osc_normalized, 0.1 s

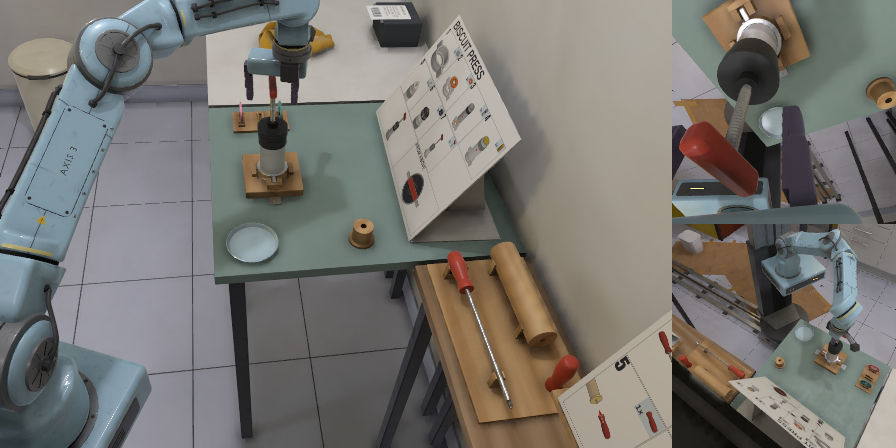R 693 -173 1016, 0 -1 -100, 20 -98 1, 72. Base. Camera -205 -443 1690, 67 11 -74, 26 -96 8

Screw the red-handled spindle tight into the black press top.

[0.039, 0.028, 0.000, -0.001, 0.001, 0.347, -1.00, 0.000, 0.000, 0.000]
